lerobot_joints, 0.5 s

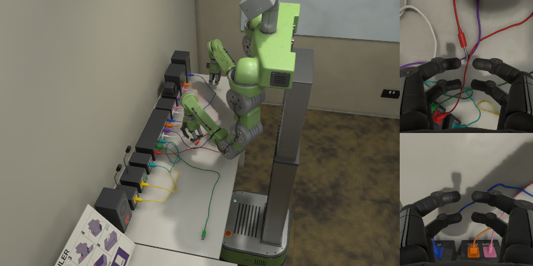R joints 50 -5 43 68 131 133 -9, 356 -521 925, 0 0 -100, -1 100 0, 14, tips 19 -15 131, 18 15 131, -18 15 131, -18 -15 131. L joints -34 -5 19 101 117 153 116, 372 -6 928, -1 -1 -100, -83 57 0, 15, tips 19 16 130, 18 -15 131, -18 -15 131, -18 15 131. Torso joints 821. Base. Camera -31 1261 2249, 20 -69 -70, -97 -24 -4
{"right_j1.pos": 49.7, "right_j2.pos": -4.6, "right_j3.pos": 42.7, "right_j4.pos": 67.6, "right_j5.pos": 130.9, "right_j6.pos": 133.2, "right_j7.pos": -9.2, "right_grip.pos": 11, "right_thumb_x.pos": 18.8, "right_thumb_y.pos": -15.0, "right_thumb_z.pos": 131.0, "right_index_x.pos": 18.4, "right_index_y.pos": 15.1, "right_index_z.pos": 130.5, "right_middle_x.pos": -18.4, "right_middle_y.pos": 14.9, "right_middle_z.pos": 130.8, "right_ring_x.pos": -18.4, "right_ring_y.pos": -14.9, "right_ring_z.pos": 130.6, "left_j1.pos": -34.3, "left_j2.pos": -4.8, "left_j3.pos": 18.8, "left_j4.pos": 100.7, "left_j5.pos": 116.6, "left_j6.pos": 152.9, "left_j7.pos": 116.0, "left_grip.pos": 12, "left_thumb_x.pos": 18.8, "left_thumb_y.pos": 15.6, "left_thumb_z.pos": 130.4, "left_index_x.pos": 18.4, "left_index_y.pos": -15.3, "left_index_z.pos": 130.8, "left_middle_x.pos": -18.4, "left_middle_y.pos": -14.8, "left_middle_z.pos": 130.7, "left_ring_x.pos": -18.4, "left_ring_y.pos": 15.1, "left_ring_z.pos": 130.8, "t1.pos": 821.5, "forward.pos": 0.0, "left.pos": 0.0, "turn_left.pos": 0.0}

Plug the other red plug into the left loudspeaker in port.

{"right_j1.pos": 49.6, "right_j2.pos": -4.8, "right_j3.pos": 42.8, "right_j4.pos": 67.7, "right_j5.pos": 130.9, "right_j6.pos": 133.3, "right_j7.pos": -9.2, "right_grip.pos": 12, "right_thumb_x.pos": 18.8, "right_thumb_y.pos": -14.9, "right_thumb_z.pos": 130.3, "right_index_x.pos": 18.4, "right_index_y.pos": 15.1, "right_index_z.pos": 130.2, "right_middle_x.pos": -18.4, "right_middle_y.pos": 15.2, "right_middle_z.pos": 130.3, "right_ring_x.pos": -18.4, "right_ring_y.pos": -15.4, "right_ring_z.pos": 130.4, "left_j1.pos": -48.5, "left_j2.pos": 7.1, "left_j3.pos": 6.0, "left_j4.pos": 95.9, "left_j5.pos": 125.8, "left_j6.pos": 140.4, "left_j7.pos": 154.9, "left_grip.pos": 12, "left_thumb_x.pos": 18.8, "left_thumb_y.pos": 15.4, "left_thumb_z.pos": 130.6, "left_index_x.pos": 18.4, "left_index_y.pos": -15.2, "left_index_z.pos": 130.9, "left_middle_x.pos": -18.4, "left_middle_y.pos": -14.7, "left_middle_z.pos": 130.7, "left_ring_x.pos": -18.4, "left_ring_y.pos": 15.7, "left_ring_z.pos": 130.8, "t1.pos": 821.4, "forward.pos": 0.1, "left.pos": 0.0, "turn_left.pos": 0.0}
